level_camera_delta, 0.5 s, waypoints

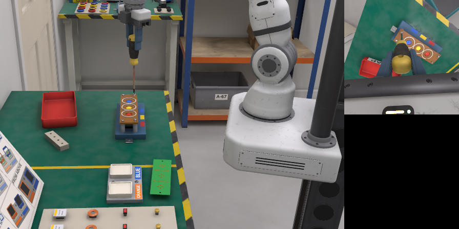R -107 454 1393, -1 100 0, 68 1 -74, 31. Base. Camera 691, 2 45 89, 100 -4 0

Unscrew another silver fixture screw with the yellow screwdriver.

R500500502499632500469 B500500500
